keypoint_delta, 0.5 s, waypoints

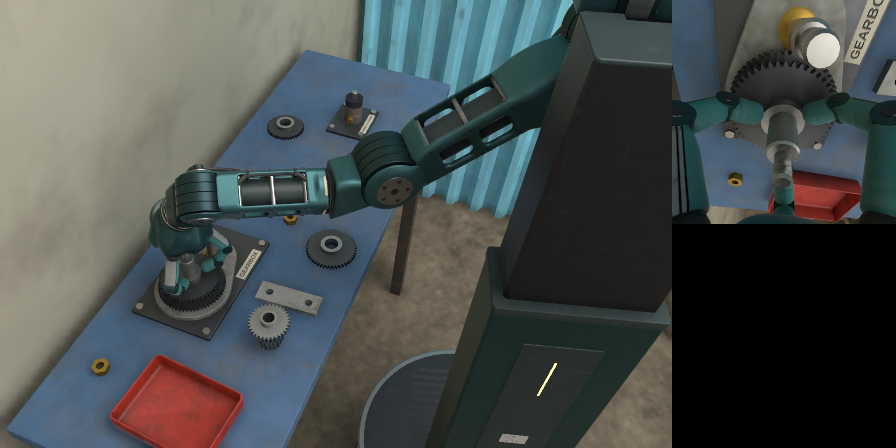R -222 843 653, 0 100 0, 75 0 -66, 39, tips 0 -29 136, 23 14 136, -24 14 136. Base. Camera 897, 2 74 68, 100 -3 0

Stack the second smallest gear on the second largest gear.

R536418515495500509506501495t500497500i505503500m495503499 B500500500
